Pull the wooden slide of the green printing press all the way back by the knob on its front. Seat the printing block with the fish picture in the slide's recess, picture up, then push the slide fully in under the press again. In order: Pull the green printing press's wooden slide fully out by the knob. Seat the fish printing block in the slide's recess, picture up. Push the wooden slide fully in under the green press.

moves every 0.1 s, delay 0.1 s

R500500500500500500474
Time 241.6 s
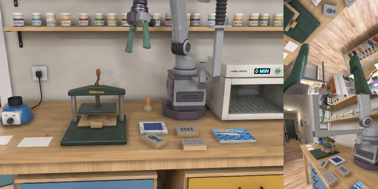C516 R493530496494595469559479422100

R497506502503504498500
R491515504507511495500
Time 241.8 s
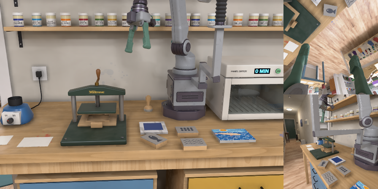C516 R493531497495596471557479421089

R487523506510518493500
R484528508512522493500
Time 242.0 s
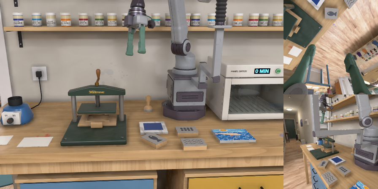C516 R490536498497598479545483413074

R483530509514523493500
R483531509514523494500
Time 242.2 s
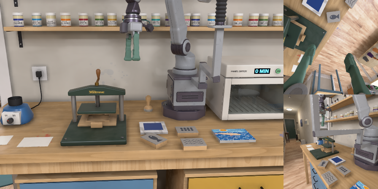C516 R486542500499599489529490405074

R483531509514524496500
R482531509514524498500
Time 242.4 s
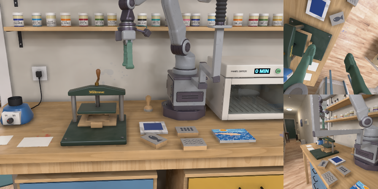C516 R483549502502600500511500401074

R482530509515524499500
R482530509515524501500
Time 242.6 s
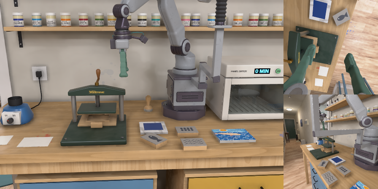C516 R479556504504599511493511401074

R482531508514524503500
R482531508514524504500
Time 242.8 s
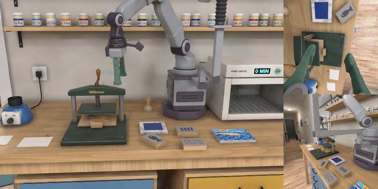C516 R475562506505598521475521406074

R482531509514523505500
R482531509513523507500
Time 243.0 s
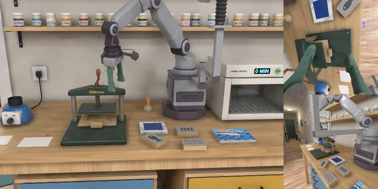C516 R471569508506595530458530415074

R482531508513523509500
R481531509513523511500
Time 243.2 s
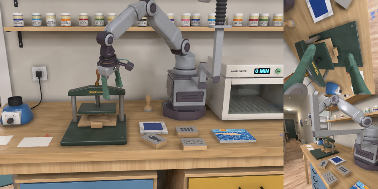C516 R467576509506592539442535427074

R481531509512522513500
R482530508511521514500
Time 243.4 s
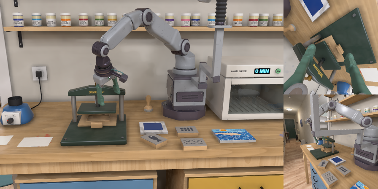C516 R463583512505589546427535441074

R482530507510521515500
R481529507509521516500
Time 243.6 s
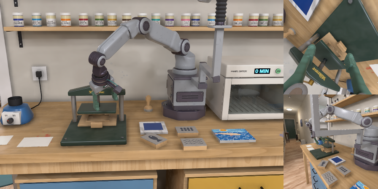C516 R459589513503585553415530456074

R481529508508521518500
R482529507507520519500
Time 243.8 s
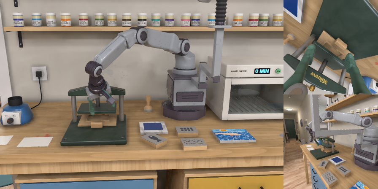C516 R455595515501582558406521472074

R485525506505517517500
R488520505503513514500
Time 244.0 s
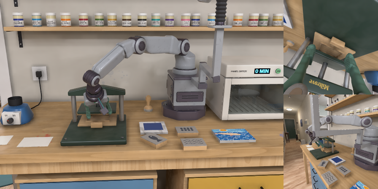C516 R451601516498579561401509486074

R492513503502509510500
R496506501
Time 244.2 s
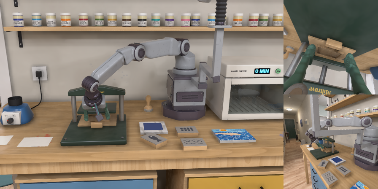C516 R450604517497578563400501494074

hold
hold
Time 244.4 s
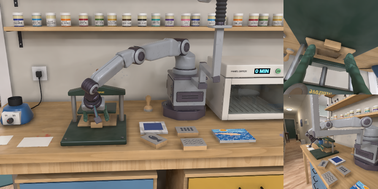C516 R449605517497578563400500494074

R500501501
R499508506
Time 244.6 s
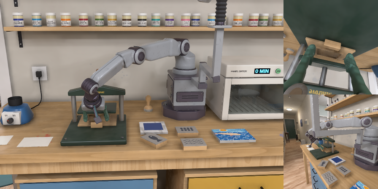C516 R449605517496578563400500494074

R497515510
R497516511
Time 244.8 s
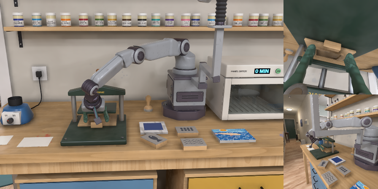C516 R449608520496578563400500494074

R498513509
R499508506
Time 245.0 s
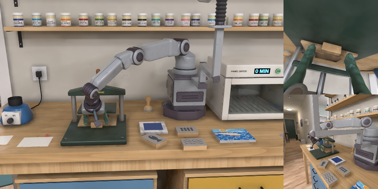C516 R448611522496578563400500494074

R500505503
R500502501
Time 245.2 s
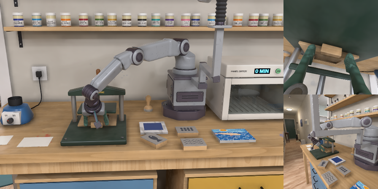C516 R448612522496578563400500494074

hold
hold
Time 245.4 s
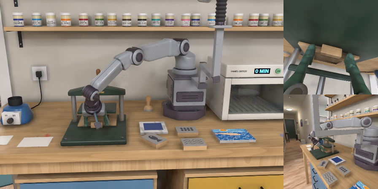C516 R448612522496578563400500494074

R500500500500501500464
hold
hold
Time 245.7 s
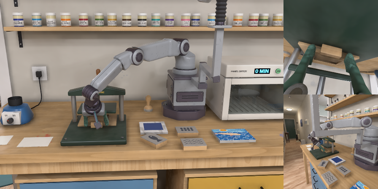C516 R448612522497578563400500495062

hold
R499500500
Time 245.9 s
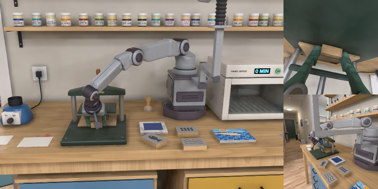C516 R448612522497578563400501495050

hold
R499500499499499501500
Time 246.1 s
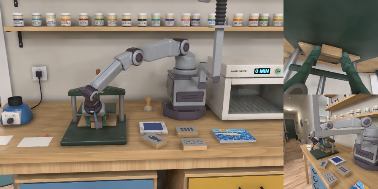C516 R448612522497578563400501495049

R500500491496499500500
R500500481492500500500
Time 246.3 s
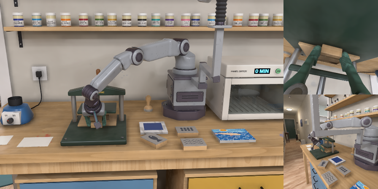C516 R448612521497579561400501495049

R501500471487500500500
R501500463483500500500
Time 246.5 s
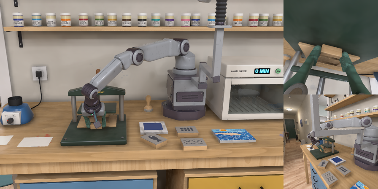C516 R449612516497584554400500495050

R502500459481500499500
R502499457480500499500
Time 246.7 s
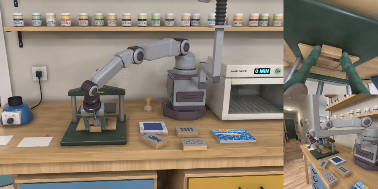C516 R449612507498590543400500495050

R501499457480500499500
R501499459481500499500
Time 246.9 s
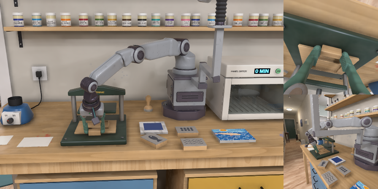C516 R450612498499596529400501495050

R501499465483500500500
R500498472486500500500
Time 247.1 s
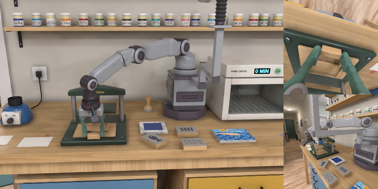C516 R450612491499598518400500495050

R500498481491500500500
R499498488494500500500
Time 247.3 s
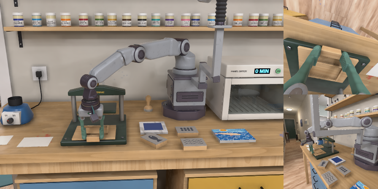C516 R450612486500599511400500494049

R499498492496500500500
R499498494
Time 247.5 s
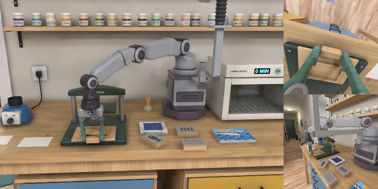C516 R451612485500600508400500494049

hold
hold
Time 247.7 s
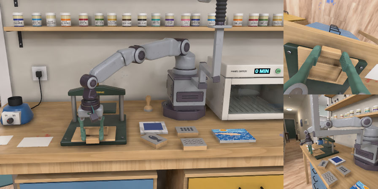C516 R451612485500600508400500494049

hold
R500500500500500500500
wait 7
R500500500500500500523
hold
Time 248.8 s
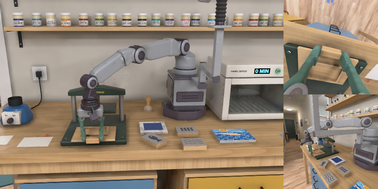C516 R450612484500600508400500494052

hold
hold
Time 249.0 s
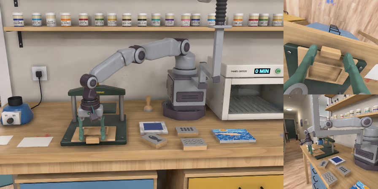C516 R450612484500600508400500494072

R500498500500500500500
R501485498500499501500
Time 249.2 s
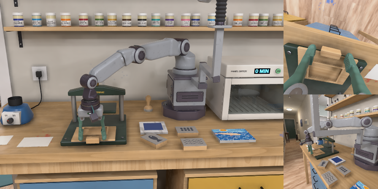C516 R450612484500600508400500494072

R503474497501499502500
R509475500504497505500
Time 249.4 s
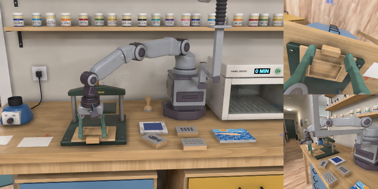C516 R451606484498600509400498494072

R515482503507494508504
R519490505507491510500
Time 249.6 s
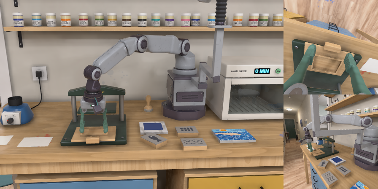C516 R454602484492599513401493489073

R521497506506488511505
R523502507504486511500
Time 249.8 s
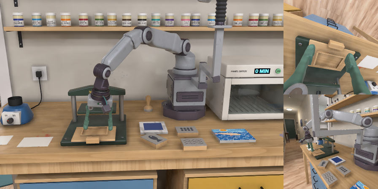C516 R458602485482597516403485480078

R524504507502485509500
R524504507499484507500
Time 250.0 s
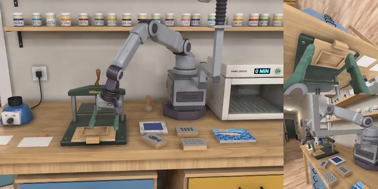C516 R463602487473595515408478469078

R525504507497483504504
R526505506495484501500
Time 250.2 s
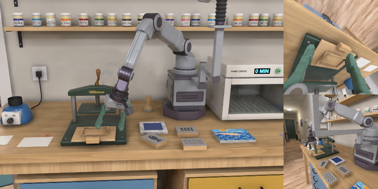C516 R469603488467594509413474457082

R526505506493485498500
R527504506491485495500
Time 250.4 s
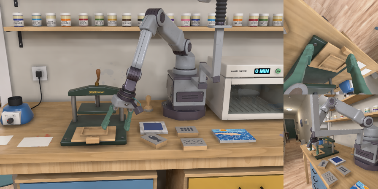C516 R474604489468595500419472449082

R527504505490487493510
R527505505489489490500
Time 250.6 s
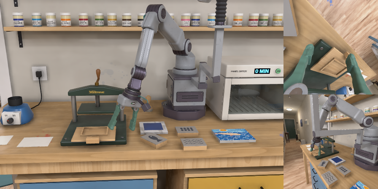C516 R480605490473596490423472443091

R527505505489491488500
R525504505489493487500
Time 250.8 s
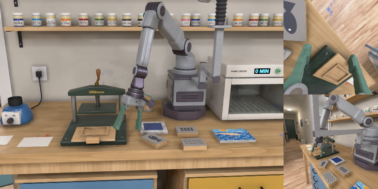C516 R486606491482596480425473440092

R525504505490494486500
R525504506491494484500
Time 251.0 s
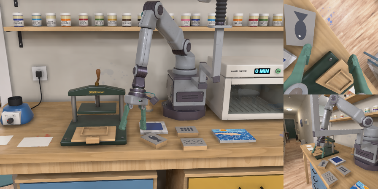C516 R491607491492596472425476438092

R524504506491495483500
R522503505492496483500
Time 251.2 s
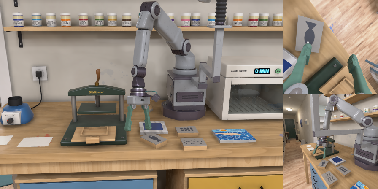C516 R496608493505594465425481437092

R521502504492497483500
R521502504493497483500
